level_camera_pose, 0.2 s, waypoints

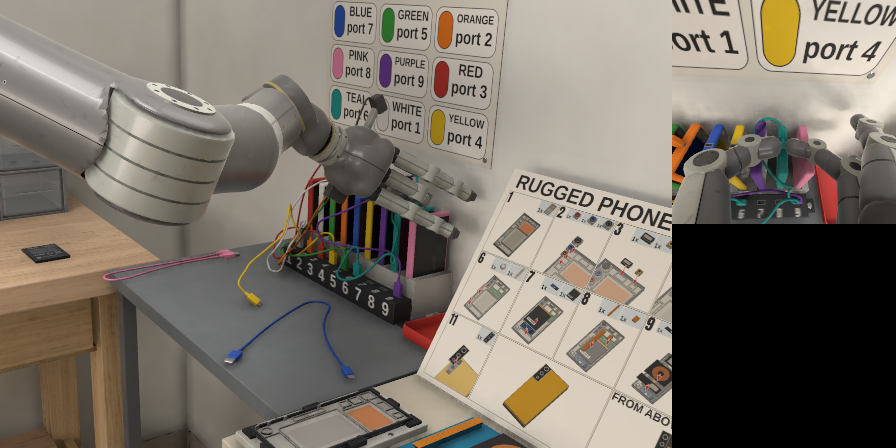R 132 293 1139, 73 50 47, 55 -2 -84, 4, tips 0 -16 159, 30 95 176, 0 12 161, -30 102 174. Base. Camera 473, 1 29 96, 100 -4 0
R533573535573550547555498416004t500500500i500500500m500500500r500500500 B500500500

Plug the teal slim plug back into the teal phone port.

R533575535572551546555498416000t500517489m500474482r500507496
